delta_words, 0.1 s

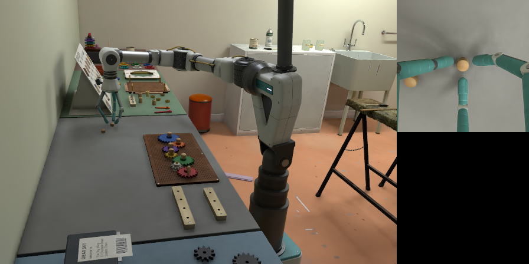R -365 599 1576, 0 100 0, 89 -1 46, 31, tips 0 -22 199, 19 11 200, -19 11 199. Base. Camera 625, 2 37 93, 100 -6 0

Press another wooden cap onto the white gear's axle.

R down 12 tipaway 0 close 1t500500500i499500500m500500500 B500500500
